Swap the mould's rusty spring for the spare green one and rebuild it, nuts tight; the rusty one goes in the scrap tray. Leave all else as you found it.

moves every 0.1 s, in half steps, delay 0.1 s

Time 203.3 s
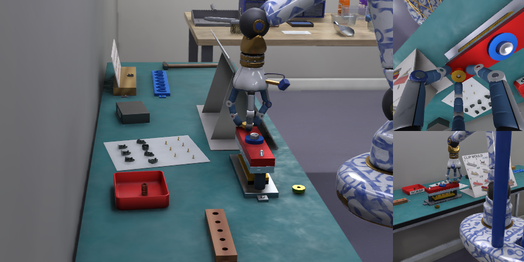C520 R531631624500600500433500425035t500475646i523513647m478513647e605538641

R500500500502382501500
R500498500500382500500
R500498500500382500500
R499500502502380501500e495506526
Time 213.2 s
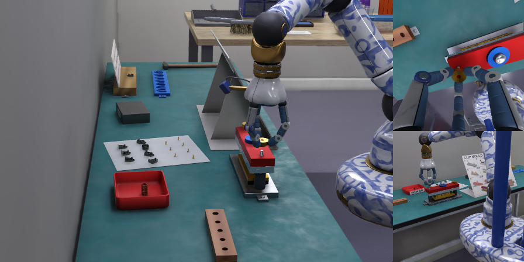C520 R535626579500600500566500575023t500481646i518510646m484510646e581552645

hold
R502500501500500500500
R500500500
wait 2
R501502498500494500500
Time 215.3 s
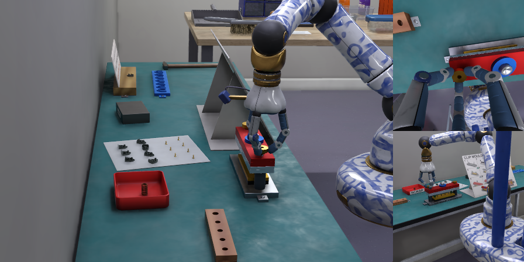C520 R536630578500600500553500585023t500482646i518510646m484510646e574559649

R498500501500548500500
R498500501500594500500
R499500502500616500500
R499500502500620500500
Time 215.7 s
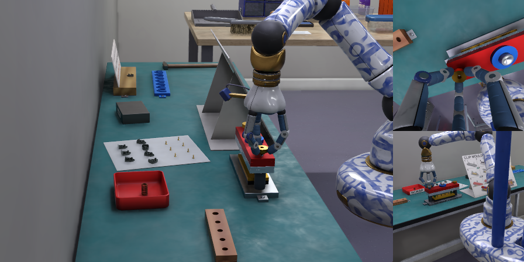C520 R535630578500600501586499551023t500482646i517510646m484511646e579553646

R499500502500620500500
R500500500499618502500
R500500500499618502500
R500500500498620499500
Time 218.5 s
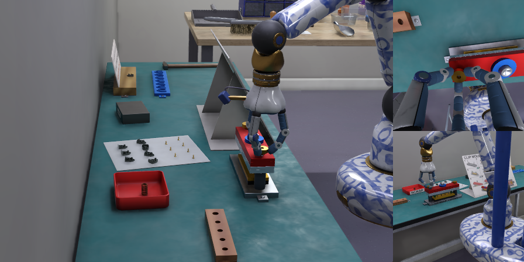C520 R535630579500600500553500585023t500481646i516510646m483510646e601540619

Rt501508497i490494495m510496496
R499502502500496500500t500503499i496498499m503499499
R499502502500488500500t500499500i500501500m499500500
R499502502502452501500t500499500i501501500m499501500
R499502502502414501500t500498500i502501500m499501500
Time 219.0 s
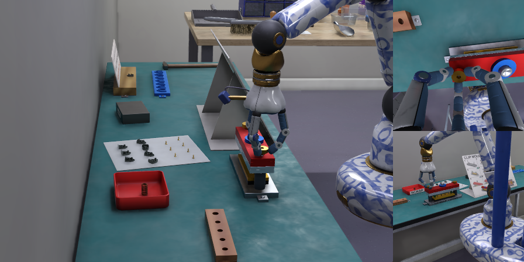C520 R535630579500600500539500592026t500479646i517512646m480510647e601540620

R499502502500392500500t500498500i502500500m499502500
R500500500500384500500t500497500i503501500e489502516
R500500500500380500500
R500498500500380500500m499501500
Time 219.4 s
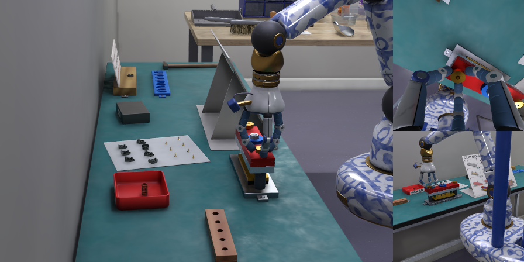C520 R535630579500600500456500590031t500476646i520513646m479512647e599541622

R500498500499382502500t500499500i501500500
R500500500499382502500i501500500m499501500
R500500500502380501500t500499500i501500500
R500500500502380501500i501500500
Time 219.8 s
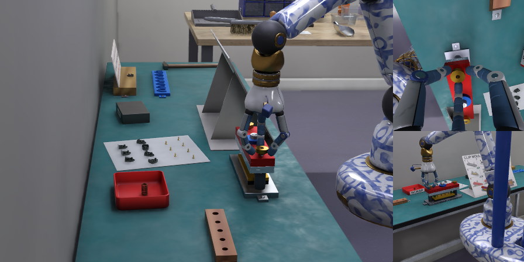C520 R535630579500600500406500533033t500475646i521513646m479512647e598541625

R500500500500382500500e486504519
R500500500500382500500
R498498501500380500500
R500498500502382501500
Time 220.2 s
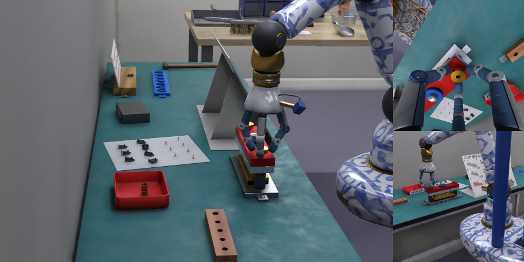C520 R535630579500600500415500447034t500475646i522513646m478513647e595542628

R500500500502380501500
R500500500500382500500
R500500500500382500500e481510524
R500500500502380501500
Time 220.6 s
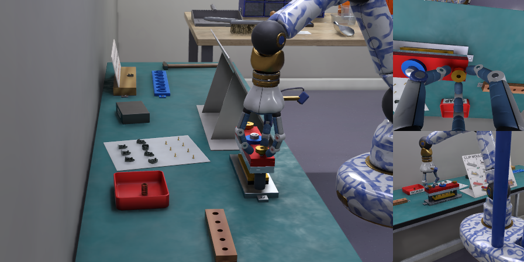C520 R535630579500600500488500401034t500475646i522513646m478513647e592543632

R500500500502382501500
R500498500500380500500
R499498502500382500500e475516530
R500500500500382500500
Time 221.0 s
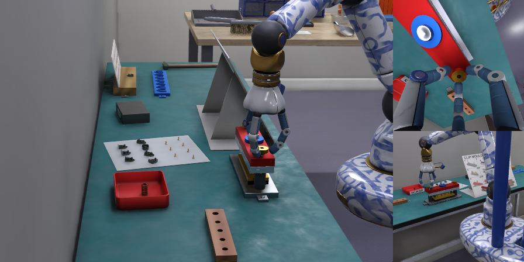C520 R535630579500600500571500429034t500475646i522513646m478513647e587546638

R500500500500382500500
R500500500500380500500
R500500500500382500500
R500500500500380500500
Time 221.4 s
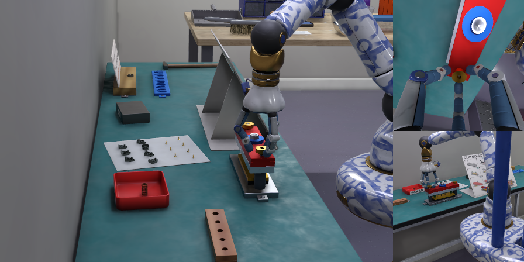C520 R535630579500600500598500521034t500475646i522513646m478513647e581551644

R502500501500380500500
R500500500499390502500e460542532
R500500500499430502500
R499500502500476500500
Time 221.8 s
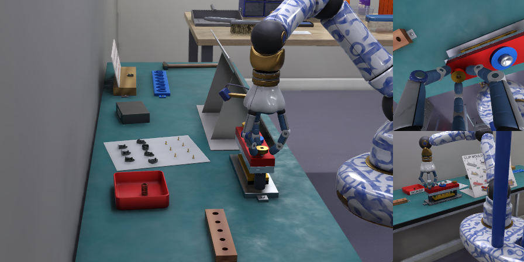C520 R535630579500600499560500580034t500475646i522513646m478513647e574558650

hold
hold
hold
hold
R501500498
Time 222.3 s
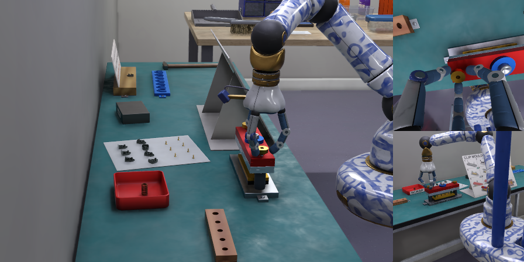C520 R535630579500600500556500583034t500475646i522513646m478513647e574558650

hold
hold
R500500500
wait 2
R500500500500502500500t500504500i496498500m504497500
R500500500500510500500
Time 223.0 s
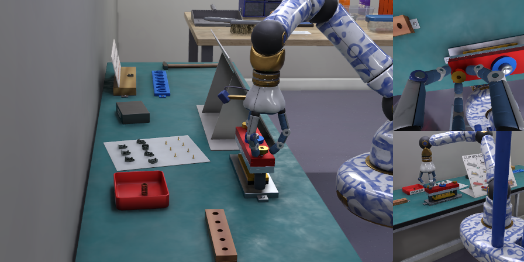C520 R535630579500600500557500582033t500476646i521512646m479512647e574558650

R500500500500550500500t500504500i496498500
R502500501500592500500t500502499i497498499m504498498
R502498501500612500500t500506497i492495496m510495495e531470477
R500498500500618500500t500510495i486492492m515491492
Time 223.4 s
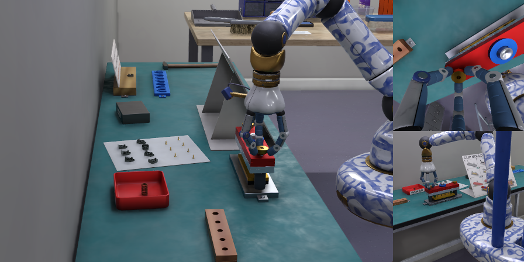C520 R536630579500600500596500528024t500480645i518510646m483512646e579554646

R498500499500620500500t500511495i485492492m514490492
R500498500500620500500t500510496m513489492
R500498500498620499500
R500498500500620500500m512489493
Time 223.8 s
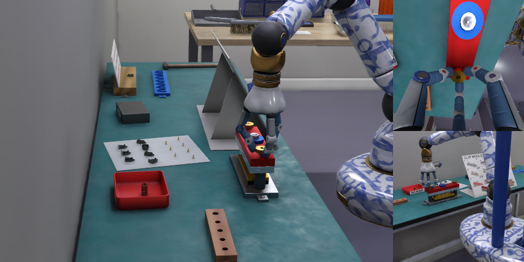C520 R536630579500600500587500452023t500480645i517509645m484511645e586547640

R500498500500618500500i487493493
R498498499500620500500e521486477
R499498502500620500500
R499498502500620500500
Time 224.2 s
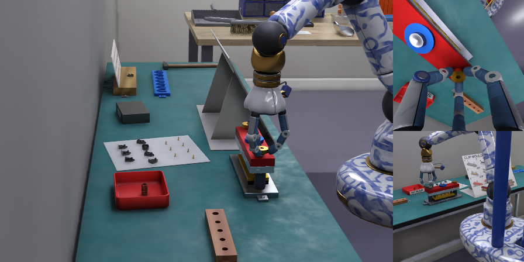C520 R536630579500600500517500402023t500480645i517509645m484511646e591544634

R500498500500620500500
R499498502498620499500
R499498502498618499500
R500498500500620500500
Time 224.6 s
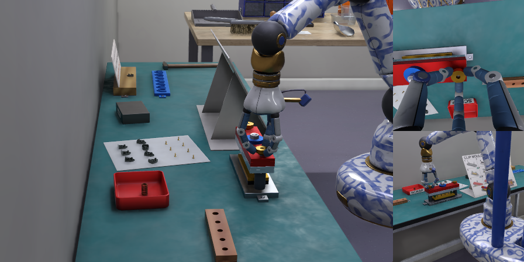C520 R535630579500600500434500425023t500480645i517509645m484511646e595542629

R500498500500620500500
R500498500500620500500m511489493e509496490
R502498501500620500500
R502498501500620500500
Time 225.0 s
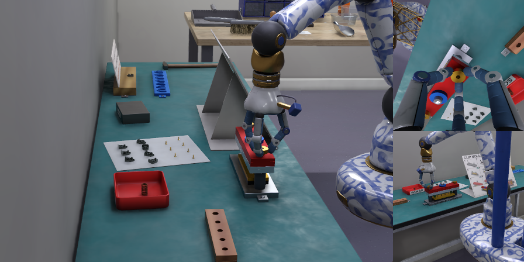C520 R535630579500600500400500506023t500480645i517509645m484510646e597541626

R500498500500618500500
R500498500498618499500
R502498501499618502500
R502498501499620502500
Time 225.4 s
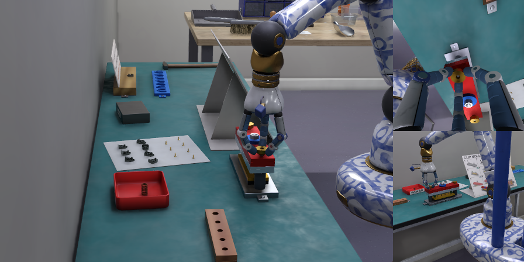C520 R535630579500600500442500581023t500480646i517510645m483510646e599541623

R500498500500620500500
R500498500500620500500
R500498500500618500500t500511495i488492494m512489493
R500498500500612500500
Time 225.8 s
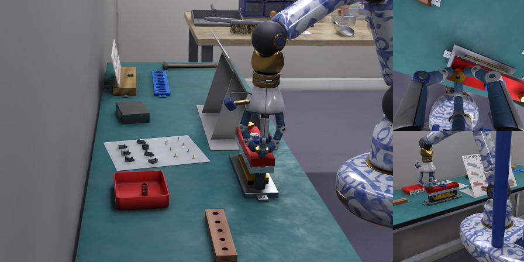C520 R535630579500600500527500596023t500480645i516510645m483510646e601540620

R500498500500570500500
hold
R500498500500504500500
Rt500507497i494495497m507491496
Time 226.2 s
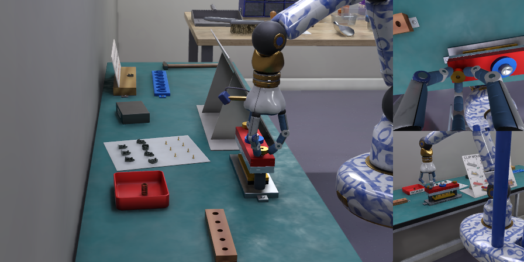C520 R536630579500600500555500583023t500480645i517509646m483510646e601540619

hold
Rt500505498i495496498m506493497
R501498498500498500500t500502499i498499499m502498499
R501498498500488500500t500499500i500500499m500501500
R500498500500450500500i501500500m499501500e495500511
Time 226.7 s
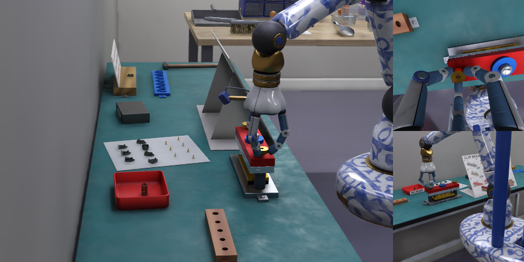C520 R536630579500600500554500584025t500479646i517510646m482510646e601540619

R500500500500410500500t500498500i501500500m499501500
R500500500500388500500t500498500i501500500m498501500
R500500500500380500500
R499498502500382500500
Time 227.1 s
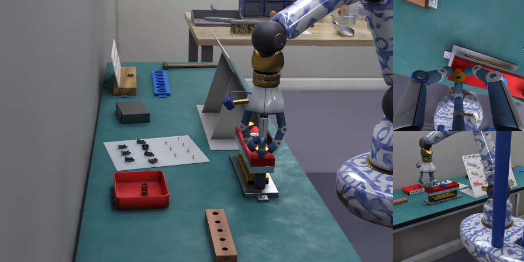C520 R536630579500600500489500599029t500477646i519511646m480512647e599541622

R500500500500382500500
R500500500500380500500i501500500
R499500502500382500500t500499500i502501500m499501500e489502516
R499500502500380500500m498501500
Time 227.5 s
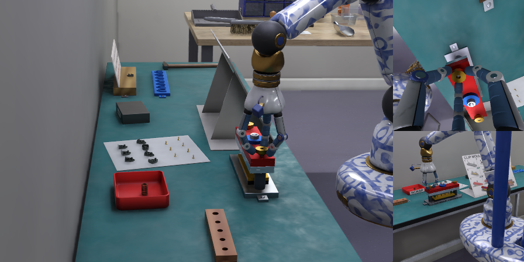C520 R535630579500600500416500554030t500477646i520511646m480512646e598541624

R500500500500380500500t500498501i502501500
R501500498500380500500
R500498500500382500500
R500498500500382500500e486506519
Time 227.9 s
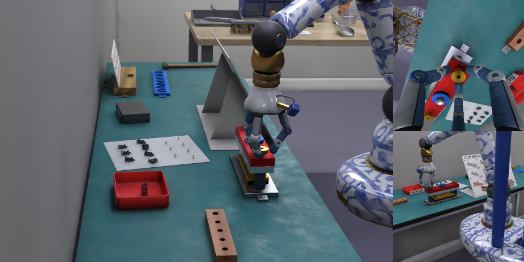C520 R536630579500600500405500468034t500475647i522513646m478513647e596542627

R500500500499380502500
R500500500500380500500
R500500500502382501500
R500500500502382501500e481510524
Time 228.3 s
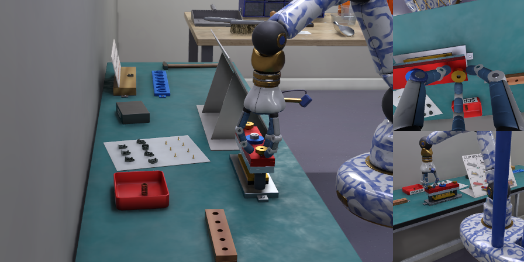C520 R536630579500600500466500406035t500474647i522513646m478513647e593543631

R500500500500380500500
R500500500500380500500
R500500500500382500500
R500500500502382501500
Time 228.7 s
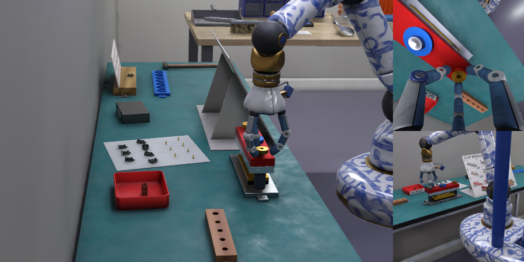C520 R536630579500600500562500422035t500474647i522513646m478513647e588546637

R500500500502382501500e471520529
R500500500500380500500
R499500502500382500500
R500498500500380500500
